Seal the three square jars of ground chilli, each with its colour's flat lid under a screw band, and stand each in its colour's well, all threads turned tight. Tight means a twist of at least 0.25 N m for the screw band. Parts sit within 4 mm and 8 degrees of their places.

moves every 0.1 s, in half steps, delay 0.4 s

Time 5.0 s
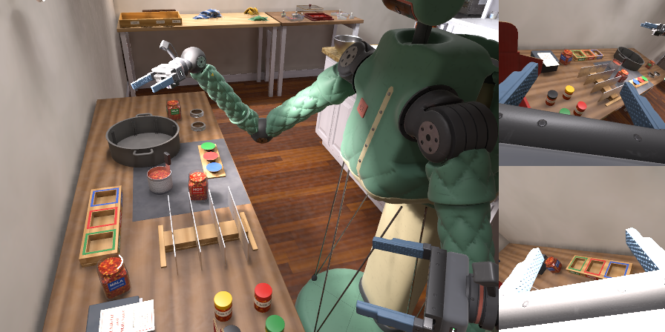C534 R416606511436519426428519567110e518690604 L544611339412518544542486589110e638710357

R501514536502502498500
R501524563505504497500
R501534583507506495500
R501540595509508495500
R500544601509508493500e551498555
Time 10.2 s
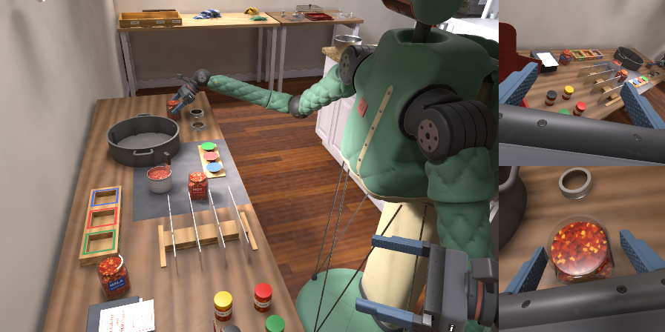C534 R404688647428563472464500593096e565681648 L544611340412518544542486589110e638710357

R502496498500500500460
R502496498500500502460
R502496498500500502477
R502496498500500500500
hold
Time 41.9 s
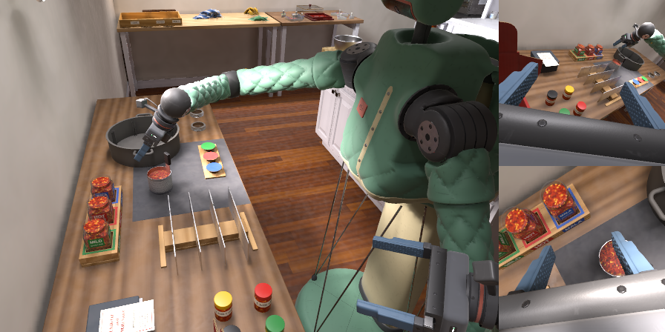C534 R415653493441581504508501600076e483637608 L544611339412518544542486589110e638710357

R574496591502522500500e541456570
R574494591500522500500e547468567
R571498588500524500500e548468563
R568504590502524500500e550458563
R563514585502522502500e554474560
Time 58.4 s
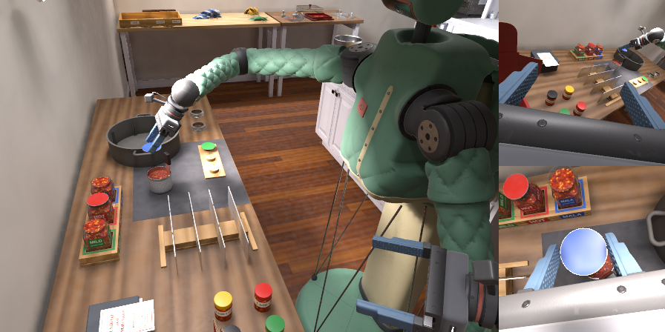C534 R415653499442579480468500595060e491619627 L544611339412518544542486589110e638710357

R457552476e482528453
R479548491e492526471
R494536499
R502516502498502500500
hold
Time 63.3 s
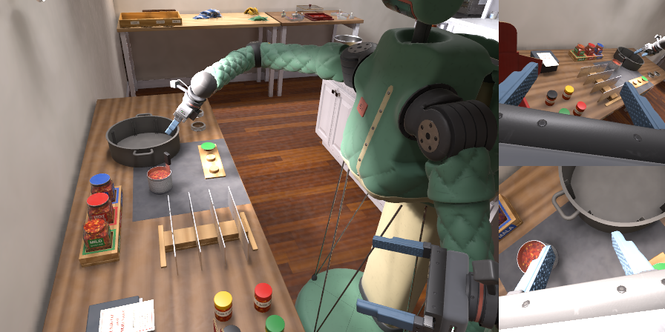C534 R431654539441580511519500598076e509617648 L544611339412518544542486589110e638710357

R552524574502518502500
R538546562502516502500
R526566544500510500500
R524578528500506500500
R524584513
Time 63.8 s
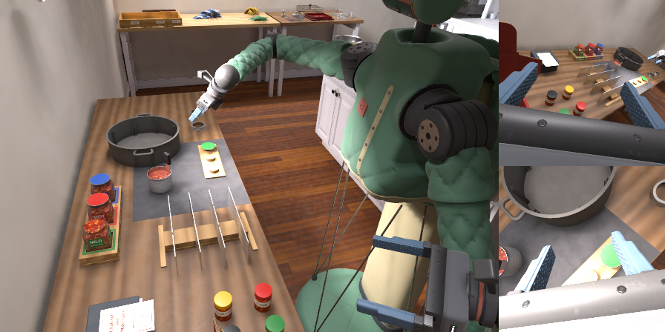C534 R450654562443579523537500593076e530611664 L544611340412518544542486589110e638710357

R522582503
R516562498
R512542498
R508520499
hold
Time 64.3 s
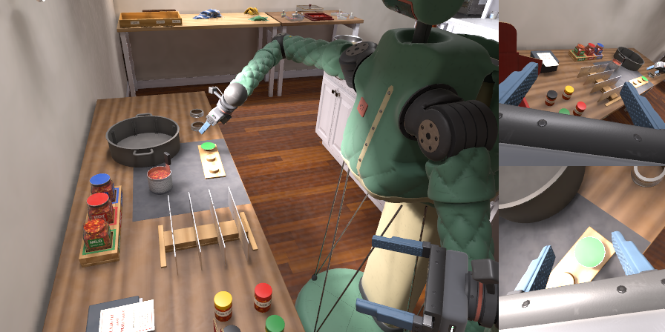C534 R458676571444579527544500590076e540614669 L544611340412518544542486589110e638710357

hold
hold
hold
hold
R501498496
hold
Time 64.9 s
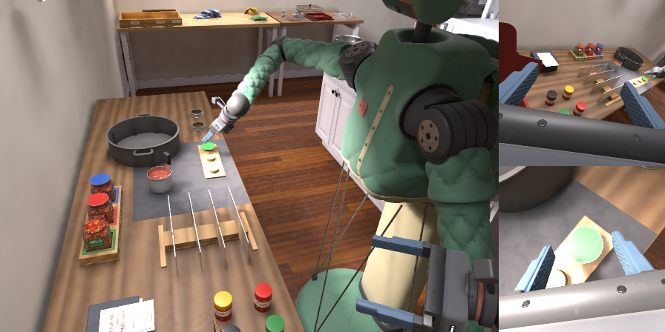C534 R459682571444579527544500590076e541616669 L544611340412518544542486589110e638710357

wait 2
R498510502
R493524505e491504495
R493532507
R491532507
R493530505
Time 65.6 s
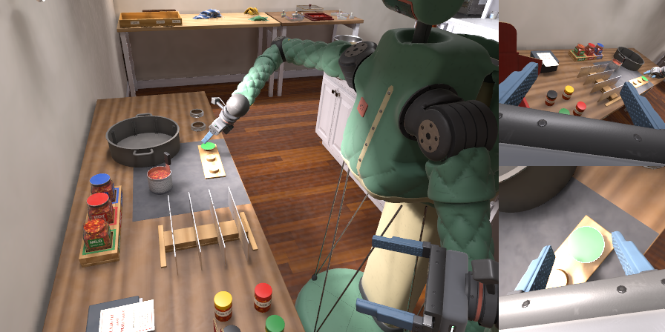C534 R459683570444579527544500590076e540616668 L544611340412518544542486589110e638710357

R493524505
hold
R502502500
R502498498500500500481
hold
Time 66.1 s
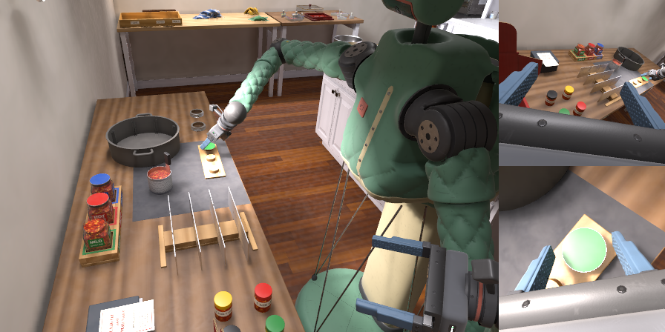C534 R456692572444579527544500590076e539618668 L544611340412518544542486589110e637710357

hold
hold
hold
R502496500500500500496
hold
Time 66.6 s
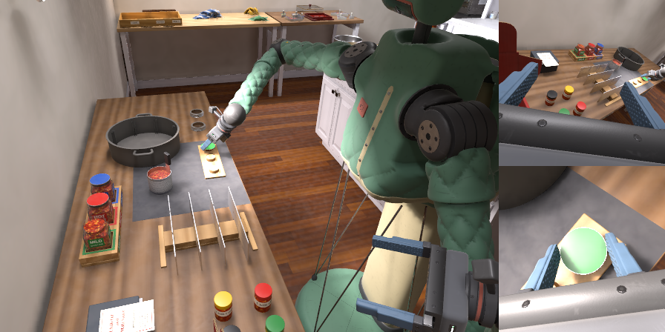C534 R456693572444579527544500590060e539619667 L544611340412518544542486589110e637710357

hold
R502498500
R502496500
R500482500
R498462500
R496436499
R491416495
R484402482500498500500
R478402467500494500500e468486485
R474412442500488502500e447490473
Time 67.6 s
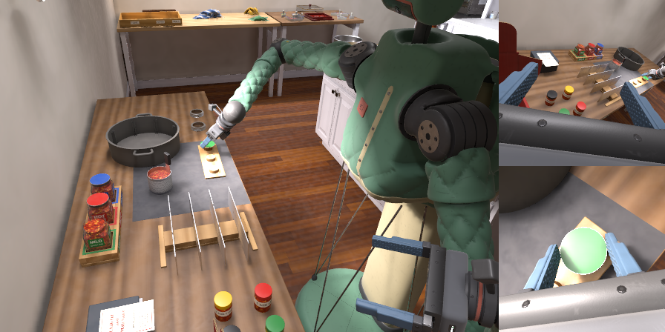C534 R455689572445579527544500590060e539617668 L544611340412518544542486589110e637710357

R473430420502484502500
R474454408502482500500
R473470401500480500500
R470478397500478500500
R470484397500478500500e422520437
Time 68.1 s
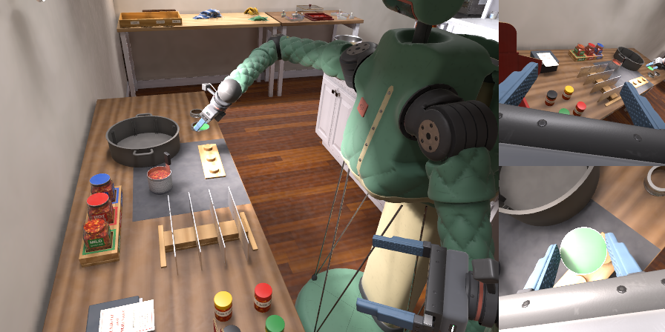C534 R450665564443579524539500592060e533613665 L544611340412518544542486590110e638710357

R468486399498478500500e425514431
R464486398498478502500e427512427
R462486398500478502500
R464484398500478500500
R462484396498478500500
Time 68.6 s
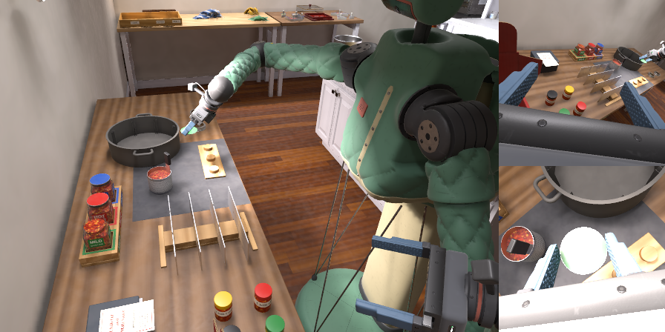C534 R442657538440579514521499598060e512618650 L544611339412518544542486589110e638710357

R462484398498480500500e440504423
R463484400500480502500e444500424
R464484398500478502500e447502418
R463486400500478500500e452502423
R463484402498478500500
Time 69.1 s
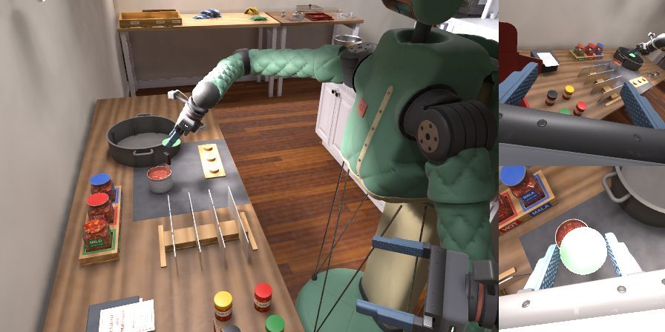C534 R430654506439579499499500600060e490621626 L544611339412518544542486589110e638710357

R463484400498480500500
R465486402500480502500
R464484398500478502500
R464486398498478500500e466492412
R463492400498478500500
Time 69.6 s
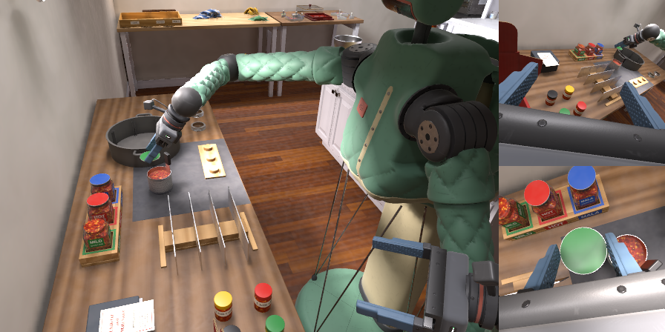C534 R420651480440579488480499598060e479621609 L544611339412518544542486589110e638710357

R465502404498478502500
R471526415500482502500
R475546432500486500500
R484564457498490500500
R493572479498494500500
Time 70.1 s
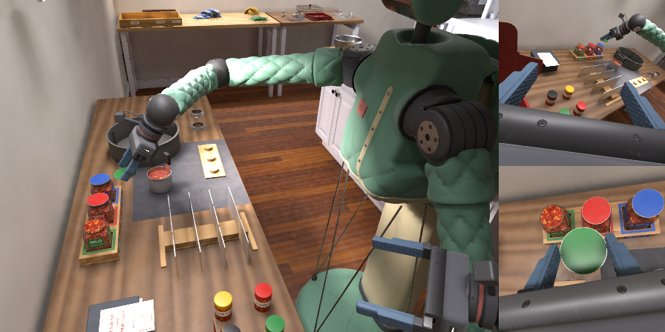C534 R409648452444579477461500592060e470619586 L544611339412518544542486589110e638710357

R499560494
R500540500e503518490
R502518502
hold
R504498503
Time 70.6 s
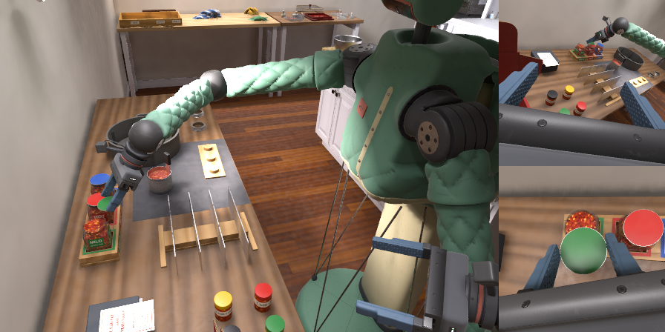C534 R403662435447579470450500587060e468626573 L544611339412518544542486589110e638710357

hold
hold
hold
R501496504
R501496506
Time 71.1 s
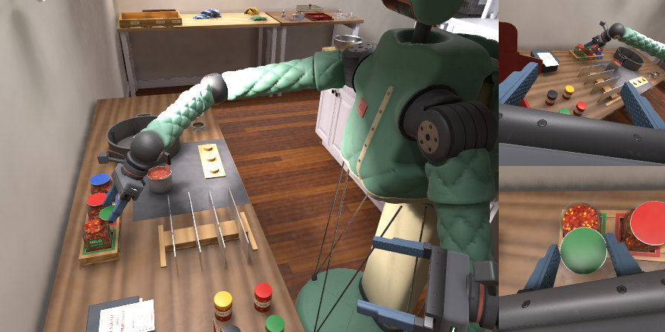C534 R403668434447579470450500587060e468628572 L544611339412518544542486589110e638710357

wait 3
R493498495
R480498487
R465498479500500502500
R459498476
R466502481
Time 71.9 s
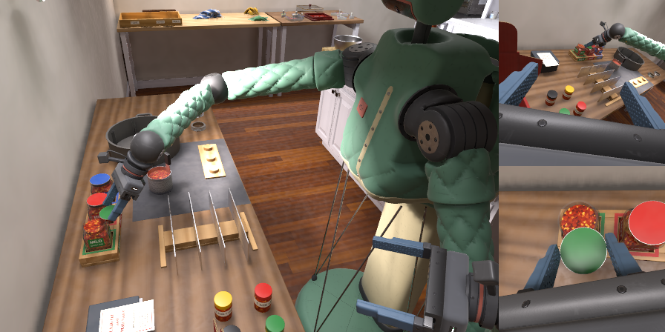C534 R403668435447579470450500587060e468628573 L544611339412518544542486589110e638710357

R478506487
R489510494
R498510502500500500513
R501506504
R502500502
